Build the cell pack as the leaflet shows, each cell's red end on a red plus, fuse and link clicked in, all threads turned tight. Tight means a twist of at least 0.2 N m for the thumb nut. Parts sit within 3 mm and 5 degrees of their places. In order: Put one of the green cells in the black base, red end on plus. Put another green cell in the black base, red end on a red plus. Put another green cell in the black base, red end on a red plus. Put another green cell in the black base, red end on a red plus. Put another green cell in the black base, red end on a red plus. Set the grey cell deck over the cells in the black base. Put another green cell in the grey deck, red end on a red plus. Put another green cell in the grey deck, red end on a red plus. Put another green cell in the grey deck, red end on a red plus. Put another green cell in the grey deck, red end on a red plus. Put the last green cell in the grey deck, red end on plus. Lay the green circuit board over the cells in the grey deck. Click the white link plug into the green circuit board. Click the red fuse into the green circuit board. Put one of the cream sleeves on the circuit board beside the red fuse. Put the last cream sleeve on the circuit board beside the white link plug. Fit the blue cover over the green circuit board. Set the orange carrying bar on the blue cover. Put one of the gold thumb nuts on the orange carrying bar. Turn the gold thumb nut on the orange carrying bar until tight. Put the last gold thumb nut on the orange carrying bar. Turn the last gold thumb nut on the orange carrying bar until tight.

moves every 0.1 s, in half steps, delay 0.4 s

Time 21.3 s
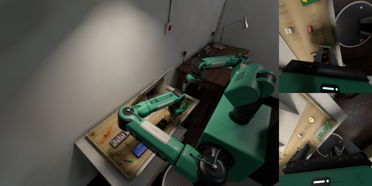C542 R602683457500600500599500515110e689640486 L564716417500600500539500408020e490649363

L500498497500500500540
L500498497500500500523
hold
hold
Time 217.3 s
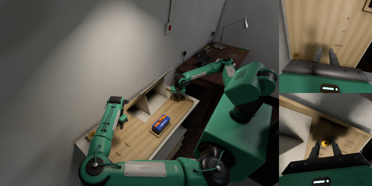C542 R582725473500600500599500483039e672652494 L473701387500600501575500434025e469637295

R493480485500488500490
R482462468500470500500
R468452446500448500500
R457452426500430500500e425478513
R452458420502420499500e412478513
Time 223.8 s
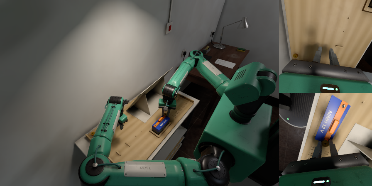C542 R549706416500600500401500513024e607634488 L473701387500600501575500434025e469637295

R503500500500380500500
R503498500500380500500e501508502
R503498500501380502500
R502498499501378502500
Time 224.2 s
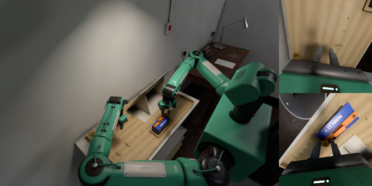C542 R549706416500600500405500468034e607634488 L473701387500600501575500434025e469637294

R502500499500378500500e497512500
R500500500500380500500
R503498500501380502500
R503498500501380502500e501506502
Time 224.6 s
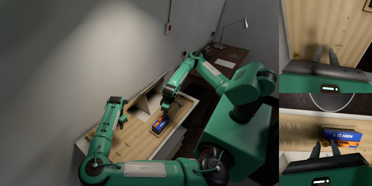C542 R550706416500600500466500406034e607636488 L473701387500600501575500434025e469637294

R503498500500380500500
R502498499500378500500
R502500499501378502500e501506502
R502500499501380502500
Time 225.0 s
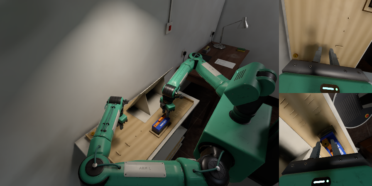C542 R549706416500600500542500409034e607638489 L473701387500600501575500434025e469637294

R503498500500380500500
R503498500502378499500
R502498499501378502500e500504500
R502500499501378502500
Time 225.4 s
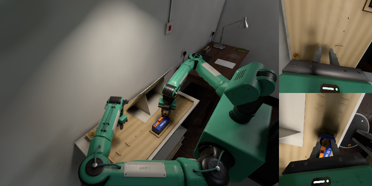C542 R549706416500600500599500486034e607639489 L473701387500600501575500434025e469637294

R503500500502380499500
R503498500502380499500e497506500
R502498499500378500500
R502498499501382502500
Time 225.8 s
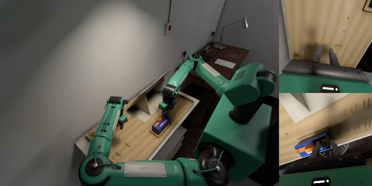C542 R549706416500600500580500560034e607641489 L473701387500600501575500434025e469637294

R502500499501402502500e501502502
R502498499500430500500
R502498499500462500500
hold
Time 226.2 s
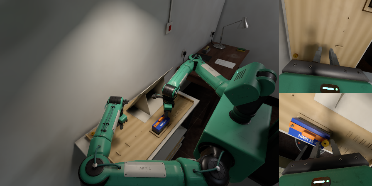C542 R550706416500600500494500600034e607642489 L473701387500600501575500434025e469637294

hold
hold
hold
hold
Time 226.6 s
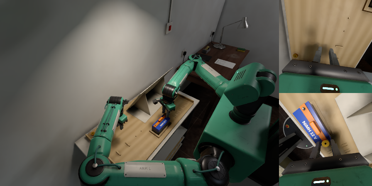C542 R550706416500600500452500588034e607642489 L473701387500600501575500434025e469637294

R503498500
hold
R503500500
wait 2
R503498500500524500484
R503498500500554500500
R502498499500584500500
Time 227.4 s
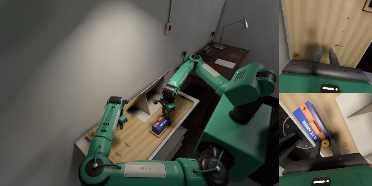C542 R550706416500600500452500588034e607642489 L473701387500600501575500434025e469637294

R502498499500606500500
R502498499500618500500e500490500
R502498499500622500500
R503498500500622500490
